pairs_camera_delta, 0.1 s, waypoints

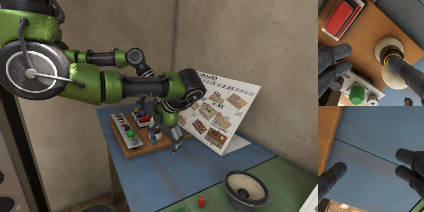R 17 136 574, -4 93 36, 84 23 -50, 60, tips 0 -39 145, 12 38 147, -12 38 147. L -37 29 722, -3 93 36, 88 20 -44, 44, tips 0 30 145, 12 -32 146, -12 -32 146. Base. Camera 1226, 3 -93 -36

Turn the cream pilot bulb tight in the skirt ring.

R: position x=+0 y=+0 z=-1 rotation rx=-0.3 ry=+0.0 rz=+0.0 grip=+1 thumb thumb_x=+0 thumb_y=+0 thumb_z=+0 index index_x=+0 index_y=+0 index_z=+0 middle middle_x=+0 middle_y=+0 middle_z=+0 | L: position x=+22 y=+4 z=-23 rotation rx=+0.3 ry=+0.1 rz=+0.0 grip=+3 thumb thumb_x=+0 thumb_y=+3 thumb_z=+0 index index_x=+0 index_y=+0 index_z=+0 middle middle_x=+0 middle_y=+1 middle_z=+0 | base forward=+0 left=+0 turn_left=+0.0
